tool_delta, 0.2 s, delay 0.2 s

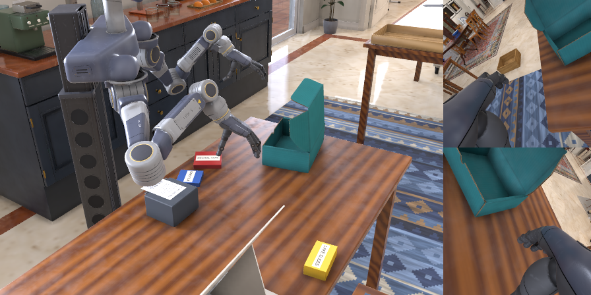R 32 715 1288, -6 100 -7, 99 7 13, 96, tips 15 -12 123, 21 106 124, 4 106 125, -12 107 122, -28 104 102. L 77 676 1825, 9 100 -3, -97 10 22, 96, tips 15 36 106, 21 -129 107, 4 -130 108, -13 -131 105, -31 -123 85. Base. Camera 1596, -1 48 88, 100 3 0

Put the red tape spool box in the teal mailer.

R444498487492503492500t500500500i500501500m500499500r500499500l500500500 L575513515499501529500t500486512i500513511m500512510r500514511l502511511 B500500500
